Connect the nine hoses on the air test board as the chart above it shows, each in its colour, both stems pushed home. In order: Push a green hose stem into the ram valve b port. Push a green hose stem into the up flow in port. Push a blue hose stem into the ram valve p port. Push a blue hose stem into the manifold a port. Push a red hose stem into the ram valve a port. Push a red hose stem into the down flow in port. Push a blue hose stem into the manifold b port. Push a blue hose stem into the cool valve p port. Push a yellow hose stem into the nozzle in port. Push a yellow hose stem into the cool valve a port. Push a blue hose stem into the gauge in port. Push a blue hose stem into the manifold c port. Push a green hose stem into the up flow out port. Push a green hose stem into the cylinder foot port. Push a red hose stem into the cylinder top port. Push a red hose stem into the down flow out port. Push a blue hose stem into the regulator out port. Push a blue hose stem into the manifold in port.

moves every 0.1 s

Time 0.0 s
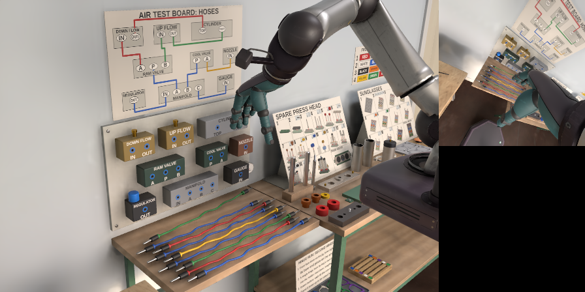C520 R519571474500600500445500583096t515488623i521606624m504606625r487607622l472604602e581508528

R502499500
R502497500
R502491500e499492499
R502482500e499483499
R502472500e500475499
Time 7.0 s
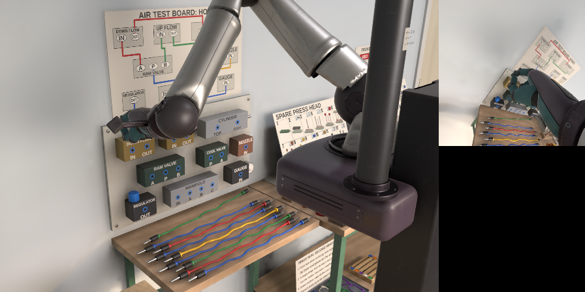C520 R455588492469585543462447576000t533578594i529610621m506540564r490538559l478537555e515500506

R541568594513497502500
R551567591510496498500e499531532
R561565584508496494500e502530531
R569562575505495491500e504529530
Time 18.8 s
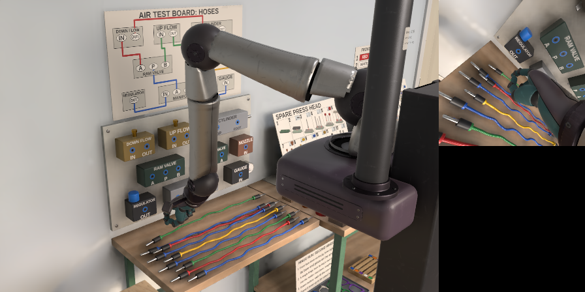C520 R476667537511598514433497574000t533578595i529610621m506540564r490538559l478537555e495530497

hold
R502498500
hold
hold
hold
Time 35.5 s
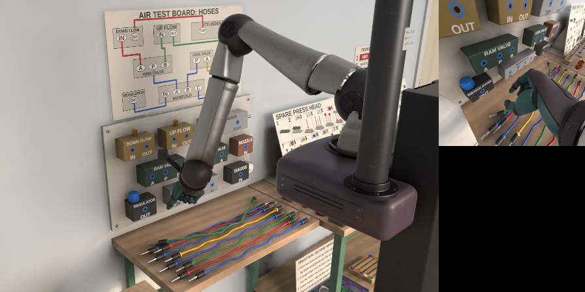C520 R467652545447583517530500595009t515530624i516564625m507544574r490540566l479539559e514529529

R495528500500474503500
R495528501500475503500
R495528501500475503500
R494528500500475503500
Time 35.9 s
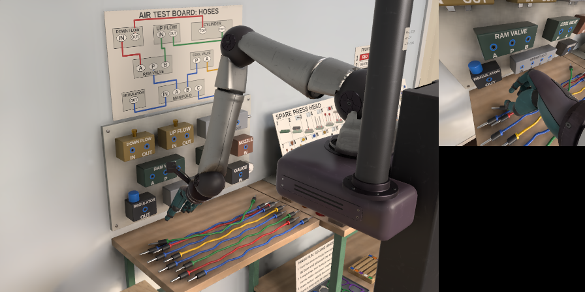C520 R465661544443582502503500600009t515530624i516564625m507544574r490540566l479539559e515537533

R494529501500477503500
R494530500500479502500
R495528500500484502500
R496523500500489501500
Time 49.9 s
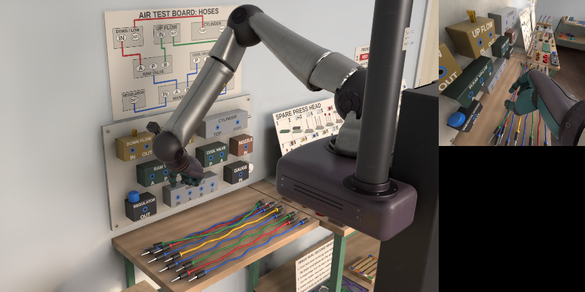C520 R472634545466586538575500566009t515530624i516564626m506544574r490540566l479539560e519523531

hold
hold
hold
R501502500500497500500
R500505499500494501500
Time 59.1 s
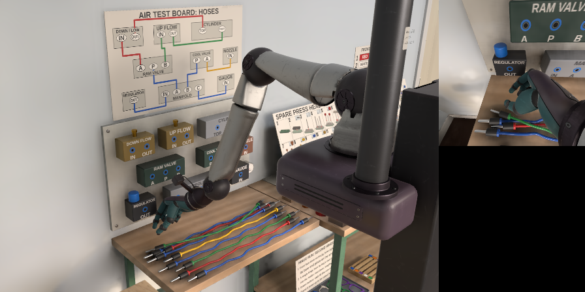C520 R456671544446579472453500588009t515530625i515564626m506544574r490540566l479539559e529550545

R508503487500496500500
R510505484500495500500
R509506484500495500500
R508505486500496500500
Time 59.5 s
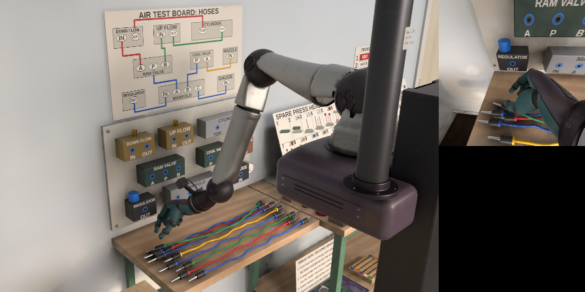C520 R458672540447579469449500586009t515530625i515564626m506544574r490540566l479539559e531552546

R506503491500497500500
hold
hold
hold
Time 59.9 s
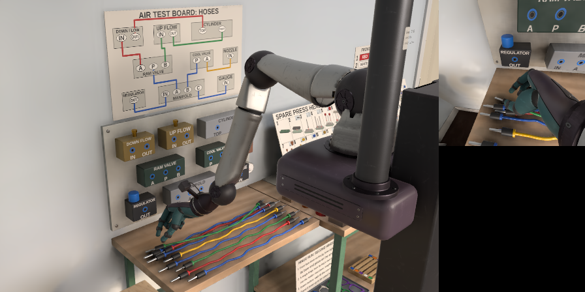C520 R459673538448579467447500585009t515530625i515564626m506544574r490540566l479539559e531553546

hold
R499502503500499500500
R496504507
R494507510500498501500
R493509510500498501500
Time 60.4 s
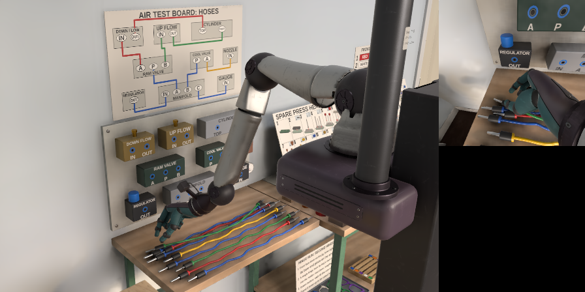C520 R458674539448579467446500584009t515530625i515564626m506544574r490540566l479539559e531554546

R495511508
R497511506500499500500
R498509505
R497506506
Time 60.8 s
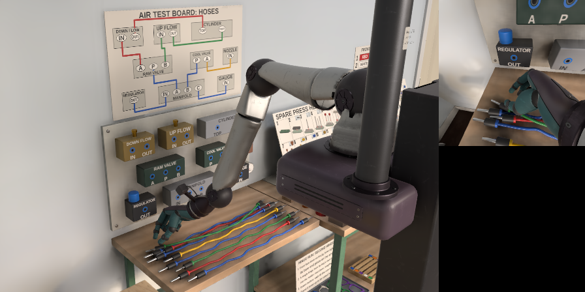C520 R457678541449579466445500583009t515530625i515564626m506544574r490540566l479539559e532558546

R498503504
R501502501
R503503496
R505505495
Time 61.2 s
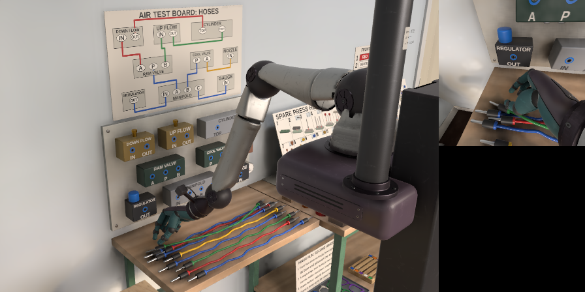C520 R456679542449579466445500583009t515530625i515564626m506544574r490540566l479539559e532559546

R504506495
R503507497
hold
hold
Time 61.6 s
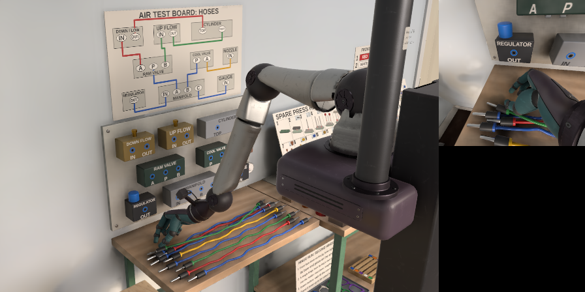C520 R457681541449579466445500583009t515531625i515564626m506544574r490540566l479539559e532561546

hold
hold
Rt500505500i501495500
hold
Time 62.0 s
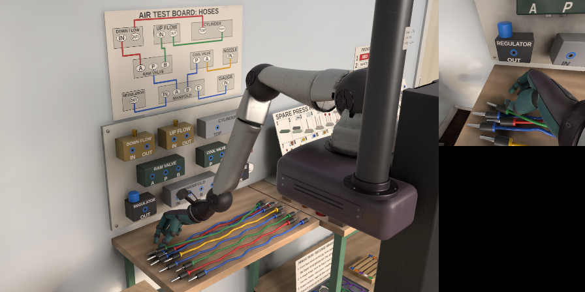C520 R457681541449579466445500583006t516532625i516562626m506544574r490540566l479539559e532561546

Rt500505500i501495500
Rt499505500i500495500
Rt499505500i500495500
Rt499505500i500495500
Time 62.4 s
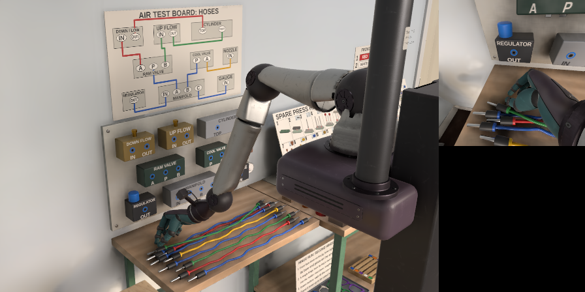C520 R457681541449579466445500583000t516538625i516556626m506544574r490540566l479539559e532561546

Rt500506500i501494500
Rt500505499i501495499
Rt500510496i502489496m500500498r500500498l500501499
Rt501517493i503483493m500500497r500500497l501500497
Rt500509497i501491497m500500497r500500497l501501497
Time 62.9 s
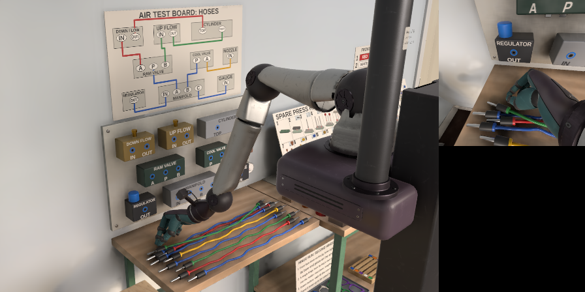C520 R457681541449579466445500583000t516542624i518552626m506544572r490540564l479539557e532561546

Rt500504499i500496499m500500497r500500497
Rt500503499m500500497r500500497l500500498
Ri501496499l500500498
Rt500500499i500500499m500499500r499500500l500500499
Rt500493500i499507500m500500503r500500502l500500502
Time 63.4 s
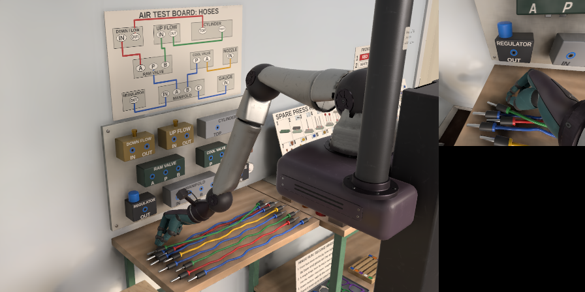C520 R457681541449579466445500583000t515541624i517553626m506543569r490540561l479540555e532561546

Rt499488500i498512500m500500505l500500503
Rt500489500r500500502l500500503
Rr500500502
Rm500500501r500500502l500500502
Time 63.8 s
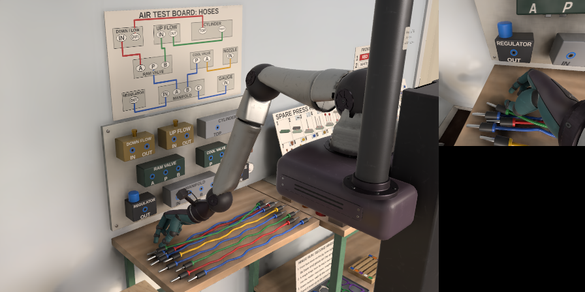C520 R457681541449579466445500583009t515530624i515564626m506544574r490540564l478540558e532561546

Rt500499500r500500502
hold
R501497499
R501493499
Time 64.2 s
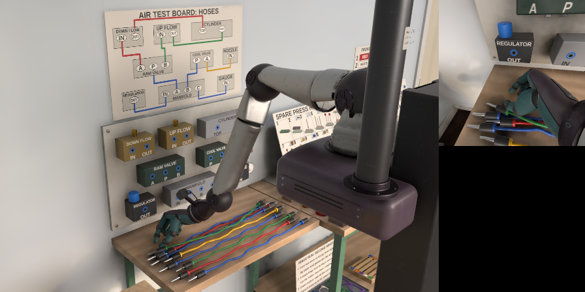C520 R457681541449579466445500583010t515529624i515564626m506544574r490540566l478540559e532561546

R501487499t500501501
R501481500t500501500
R501477500
R501476500
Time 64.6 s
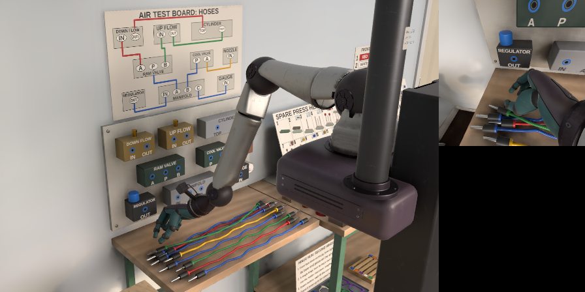C520 R457677541449579466445500583009t515530624i515564626m506544574r490540566l478540559e532557547

R501479500
R501484500
R501490499
hold
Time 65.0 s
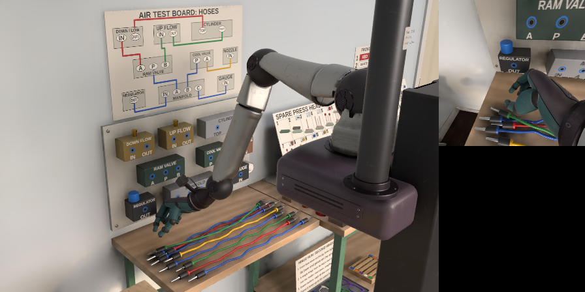C520 R457671541449579466445500583009t515530624i515564626m506544574r490540566l478540559e532551547

hold
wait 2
R503500496
R506501492
R509504487
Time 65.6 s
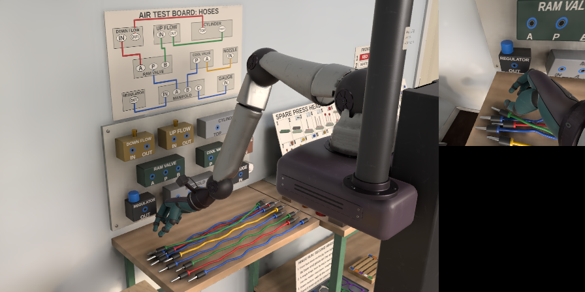C520 R457671540449579466445500583009t515530624i515564626m506544574r490540566l478540559e532551547

R511505484
R510506484
R509505486
hold
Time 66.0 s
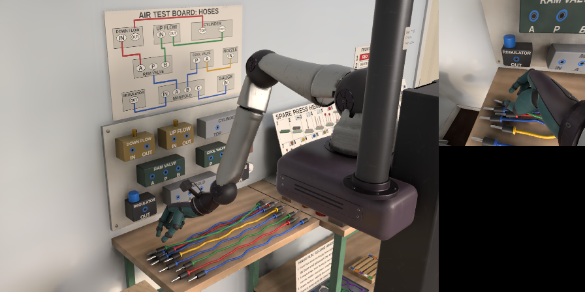C520 R460673536449579466445500583009t515530624i515564626m506544574r490540566l478540559e532552546

hold
R502500498
hold
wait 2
R500503502
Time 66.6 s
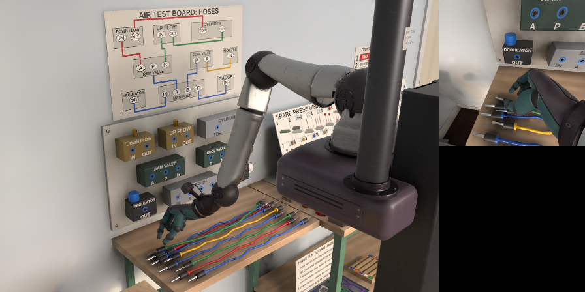C520 R461673535449579466445500583009t515530624i515564626m506544574r490540566l478540559e532553546

R498506505
R497510506
R497512505
R498512504
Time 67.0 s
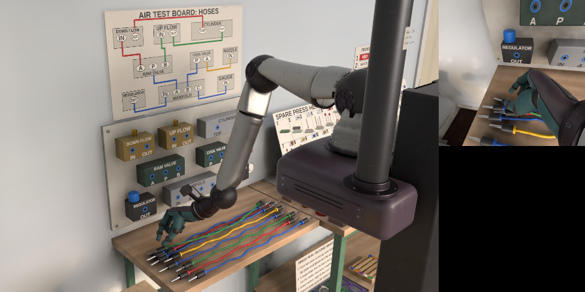C520 R460677536449579466445500583009t515530624i515564626m506544574r490540566l478540559e532555546

R498510504
R497507506
R496503508
R497501506
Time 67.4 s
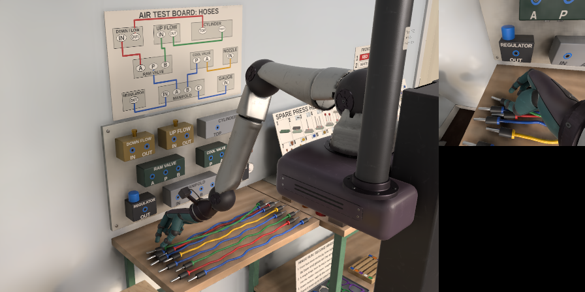C520 R459679538449579466445500583009t516530624i515564626m506544574r490540566l478540559e532558546

R500501502
R502503498
R504505496t499501500
R503507496
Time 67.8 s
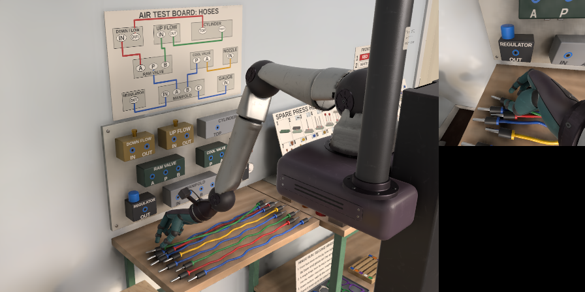C520 R459680538449579466445500583009t517530624i515564626m506544574r490540566l478540559e532559546

R503507497t498500501
R502506498t497500501
R501505499t495500500
hold
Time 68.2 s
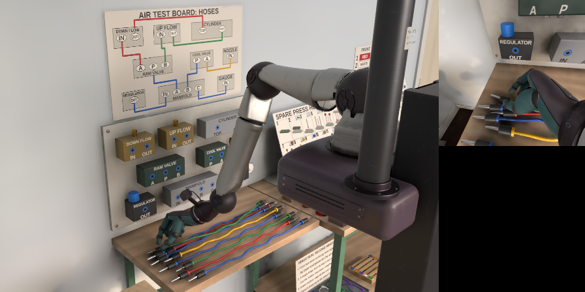C520 R460680537449579466445500583011t519528625i515564626m506544574r490540566l478540559e532560546

Rt493501500
Rt493503499
hold
Rt497503499
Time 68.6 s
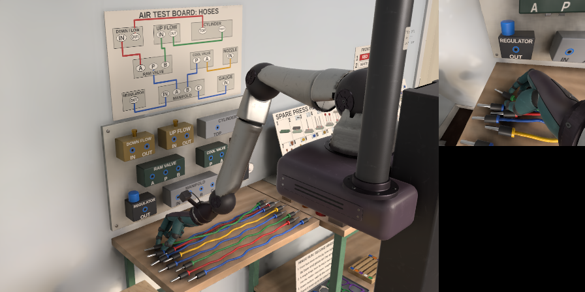C520 R459681538449579466445500583010t515529625i515564626m506544574r490540566l478540559e532561546

hold
Ri500500499
Ri500499499
Ri500499500
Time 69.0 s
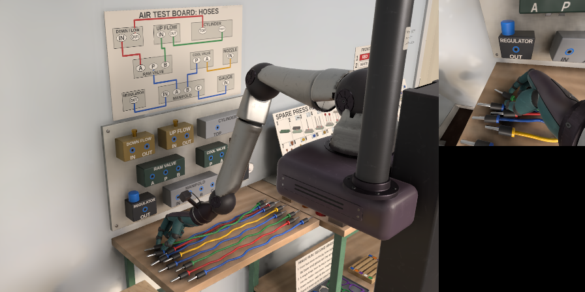C520 R459681537449579466445500583009t515530625i516564625m506544574r490540566l478540559e532561546

hold
hold
hold
Rt499506500i500494500
Rt500506500
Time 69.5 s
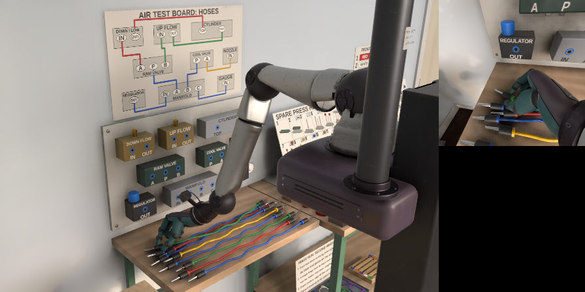C520 R459681537449579466445500583007t514531625i515562626m506544574r490540566l478540559e532561546

Rt501506500i501494500
Rt501505498i501495498
Rt501511496i502488496m500500498r500501498l501500499
Rt501518494i503482493m500500497r500500497l501500497
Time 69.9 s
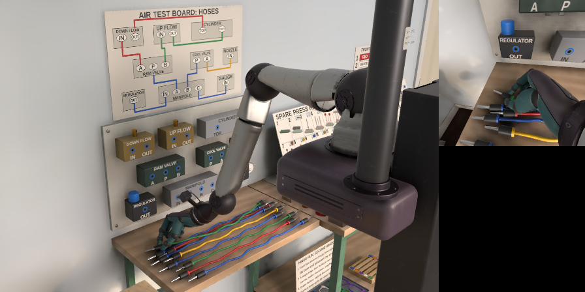C520 R459681537449579466445500583003t516533625i516559626m506544574r490540565l479540559e532561546

Rt500514495i502487495
Rt500509497i501492497m500500497r500500497
Rm500500497r500500497l500500498
Rt500508498m500500497l500500498
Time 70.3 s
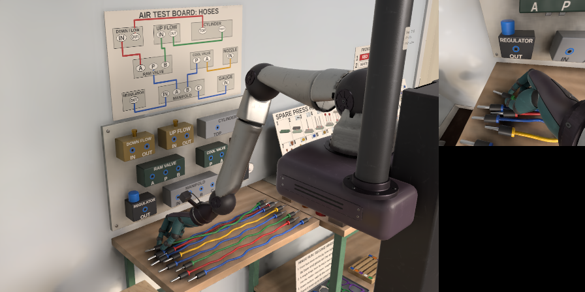C520 R459681537449579466445500583003t515534624i516559625m506544570r490540561l479540556e532561546

Rm500500497r500500497l500500498
Rm500500497l500501498
hold
Rm500500497r500501498l500501498
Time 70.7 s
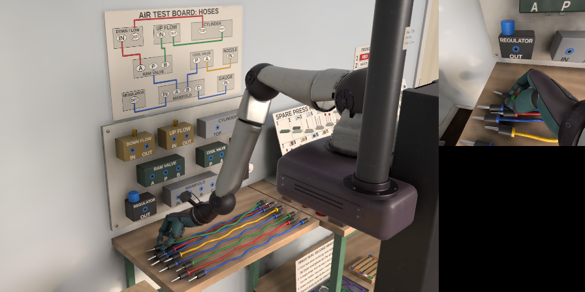C520 R459681537449579466445500583003t515534624i516559625m507544567r490540559l478541553e532561546

hold
hold
Rm500501498r499501499l500501499
hold
hold
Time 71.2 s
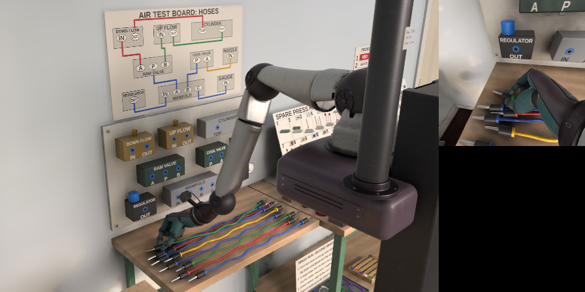C520 R459681537449579466445500583003t515534624i516559625m507545564r490541557l478542552e532561546

R501496499m500500499r500502499
R502492499
R503483499499500501500
R505473499498499503500
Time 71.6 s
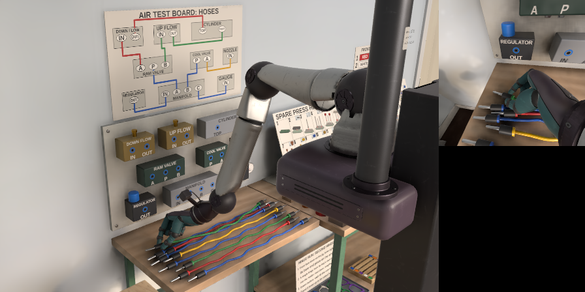C520 R459680537449579466445500583004t515534624i516559625m507545563r490543556l478542551e532559546

R509461499496497506500
R513450500494495510500
R518442501491494513500
R520437502489493516500t502511497i502490497
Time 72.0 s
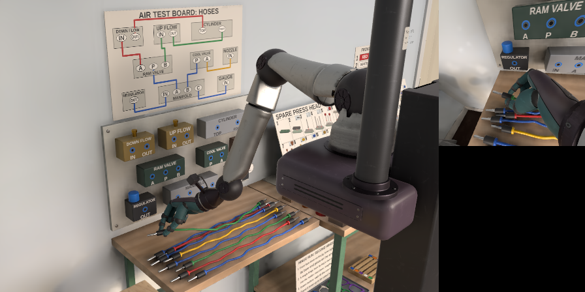C520 R462666537444572460442500581004t515534624i516559625m507545563r490543556l478542551e541551551

R522435503487492517500t502513496i502488496
R522433503487491517500t502515495i502486495
R522433503486490517500t502516495i503484494e559474508
R522434503486491516500t502517494i503482493e545471502
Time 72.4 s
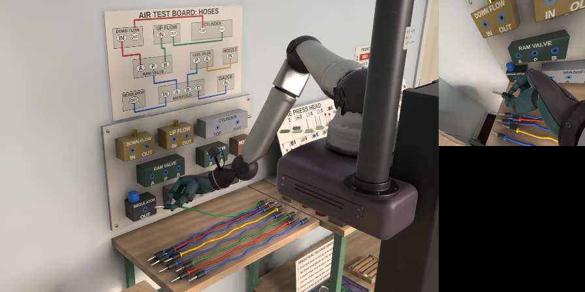C520 R468646538437556447435500576003t515534624i516559625m507545563r490543556l478542551e561543556

R522441504487493514500t502518494i503481493l500500499e536472499
R521450505489496512500
R518465507494503507500
R515480508498510502500
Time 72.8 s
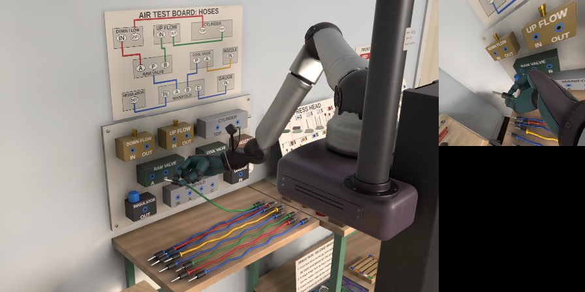C520 R474629539433541438432500573002t515534624i516558626m507545563r490543556l478542551e572535556

R512492508502517498500t501513496i502487495
R510499507504522495500t501508497i501492497
R509502506505524492500
R508504506505525491500
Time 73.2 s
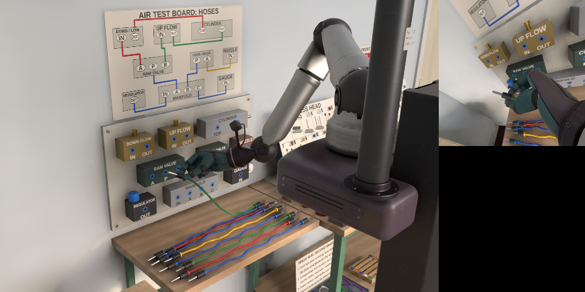C520 R477627543423544453448500585003t515534624i516559625m507545563r490543556l478542551e576533556

R508505506504525490500t502509498i502490497
R507506506504525490500t502511497i502489496
R507505506503526489500t502513496i502487495
R507504506503526489500t502515495i502485495
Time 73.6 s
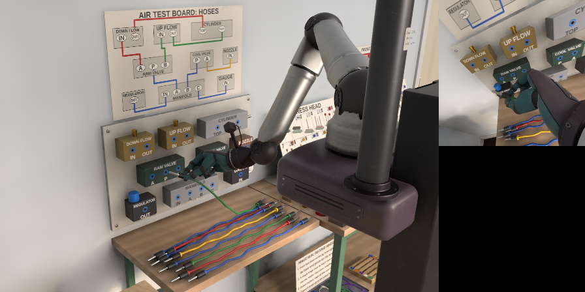C520 R479629546419553476472500596003t516534624i516558625m507545563r490543556l478542551e569529554

R507504506502526489500t502517494i503484494
R506504507501526489500t502519493i503482493
R505504507501526489500t502518494
R504504507500526489500
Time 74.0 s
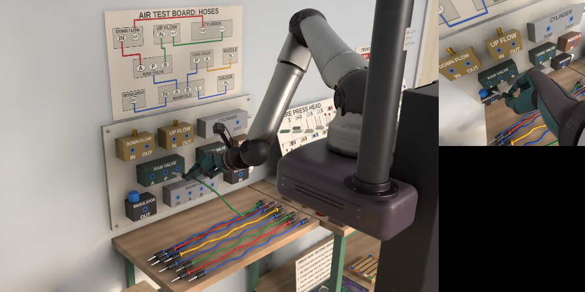C520 R480631549422563499499500600002t515535624i516558625m507545563r490543556l478542551e558527552

R504503506499525489500
R503503506498526490500
R503502507498526490500
R502502507497526490500
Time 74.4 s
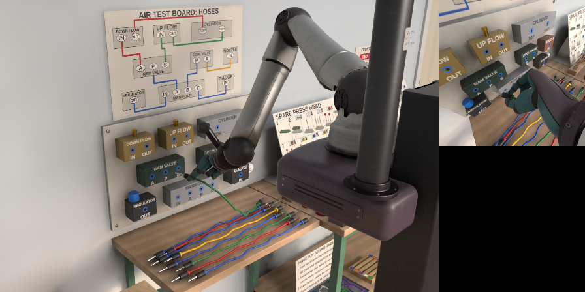C520 R482632552432571518526500597002t515535624i516558625m507545563r490543556l478542551e548526549

R502502507497526490500
R502502507496525491500
R502503506495525491500t502515495i503484494
R502503506494525491500t502517494i503482493
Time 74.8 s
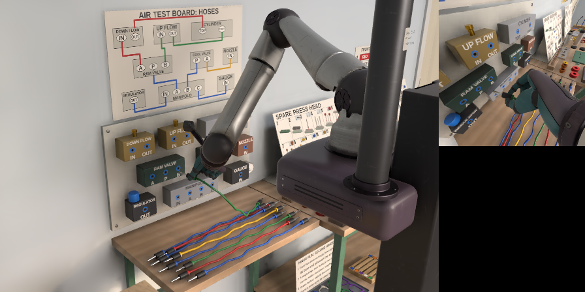C520 R483633555446578531550500586002t515535624i516559625m507545563r490543556l478542551e542527547

R501502507494525492500t502511497i502488496
R500501509494523493500t502509497i502490496
R497501511495518494500t501508498i501491497
R494500513496513496500e494510500
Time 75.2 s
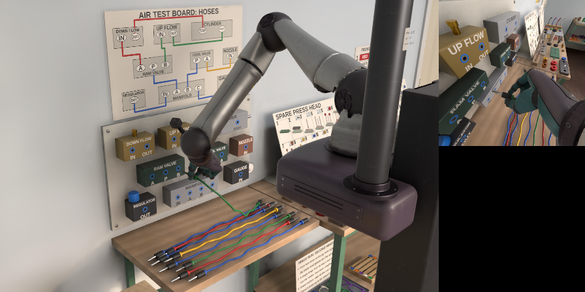C520 R483634558461584538570500571003t516534624i516559625m507545563r490543556l478542551e538529546

R493500513e497509501
R493500511499504499500
R495499508
hold
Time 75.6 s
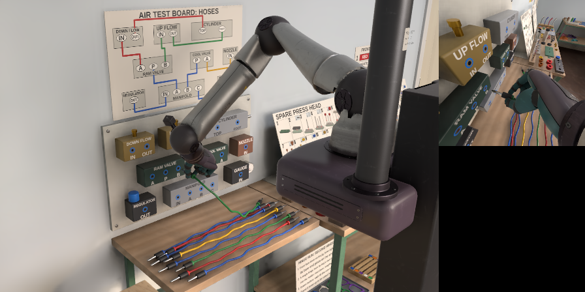C520 R481635562466586539574500567003t515534624i516559625m507545563r490543556l478542551e537531546

hold
hold
hold
R500500502499500499500
R498500504498499498500
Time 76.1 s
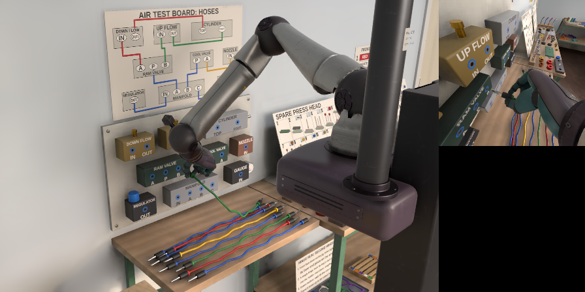C520 R480634563466586539575500567003t515534624i516559625m507545563r490543556l478542551e537531546

R496500507496499497500
R495499509496499497500
R494499511497499497500
R494499510
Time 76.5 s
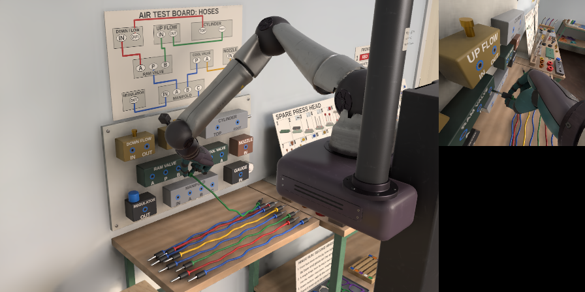C520 R479635565468588535574500567003t515534624i516559625m507545563r490543556l478542551e537531546

R494499508
R496499506
R498499504
hold
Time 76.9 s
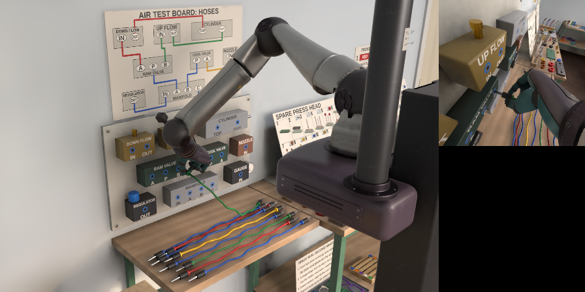C520 R477635567469589534574499568003t515534624i516559625m507545563r490543556l478542551e536531546

hold
hold
hold
hold
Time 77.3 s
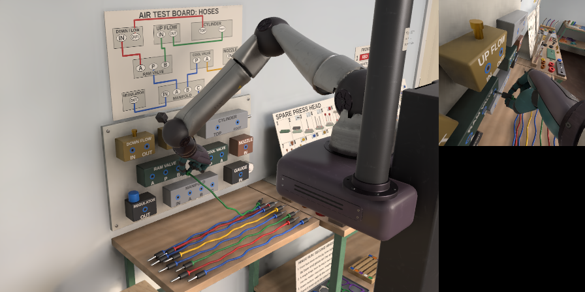C520 R477635567469589535574499568003t515534624i516559625m507545563r490543556l478542551e536532546

hold
R501500499
hold
hold
